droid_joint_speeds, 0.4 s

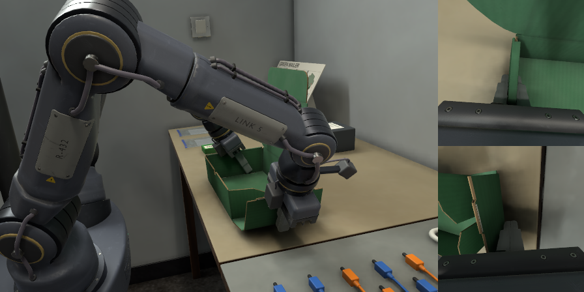R joints 17 28 9 92 3 61 -10, 483 -226 829, 1 45 -89, -2 -89 -45, 0. L joints -35 32 -23 108 -35 24 41, 528 113 822, 47 -1 -88, -2 -100 0, 9. Torso joints 369. Base. Camera 235 -766 1173, 23 93 -29, 96 -26 -8

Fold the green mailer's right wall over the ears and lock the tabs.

[0.12, -0.05, 0.14, -0.05, 0.33, 0.17, -0.12, 0.95, 0.00, 0.00, 0.00, 0.00, 0.00, 0.00, 0.00, 1.00, 0.000, 0.000, -0.001, -0.001]
